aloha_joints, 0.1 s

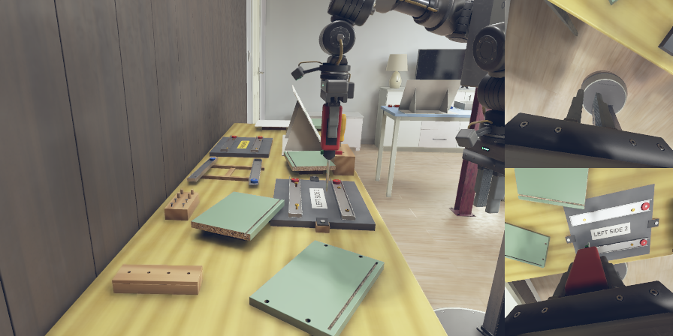R joints 104 1 -117 75 -68 21 1, 581 -58 229, 0 0 -100, -29 -96 0, 42. L joints 96 30 -120 129 -66 -13 0, 386 216 133, 0 0 -100, -9 -100 0, 20. Torso joints 794. Base. Camera 952 724 396, -21 -93 -30, -98 22 0
[1.670, 0.522, -2.092, 2.251, -1.144, -0.223, -0.004, 0.18, 1.821, 0.022, -2.036, 1.308, -1.192, 0.361, 0.014, 0.38, 0.794, 0.000, 0.000, 0.000]

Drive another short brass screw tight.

[1.669, 0.522, -2.093, 2.255, -1.144, -0.226, 0.000, 0.18, 1.793, -0.024, -2.113, 1.080, -1.178, 0.446, -0.133, 0.29, 0.794, 0.000, 0.000, 0.000]
